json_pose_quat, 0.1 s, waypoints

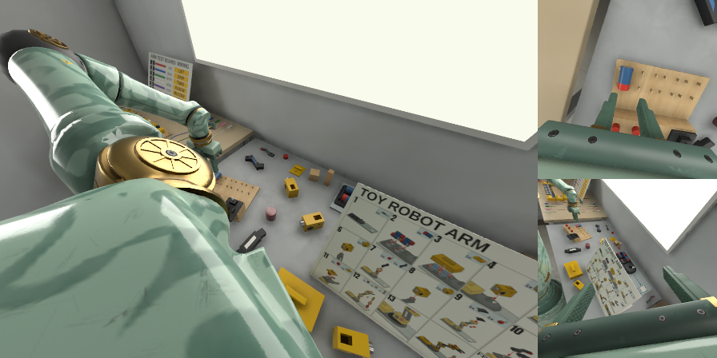R 479 -232 558, 22 82 -53, 91 3 42, 110. L 184 625 96, 0 0 -100, 60 -80 0, 33. Base. Head 62 47. Camera 139 71 570, 33 60 -73, 88 -48 0
{"right": {"position": [0.479, -0.232, 0.558], "rotation": [0.186, -0.533, -0.694, -0.446], "gripper": 0.110}, "left": {"position": [0.184, 0.625, 0.096], "rotation": [0.001, 0.949, 0.315, 0.001], "gripper": 0.033}, "base": [0.000, 0.000, 0.000], "head": [1.075, 0.813]}

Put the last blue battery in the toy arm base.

{"right": {"position": [0.479, -0.233, 0.557]}, "left": {"position": [0.179, 0.629, 0.096], "rotation": [-0.002, 0.946, 0.326, -0.002]}, "head": [1.068, 0.814]}
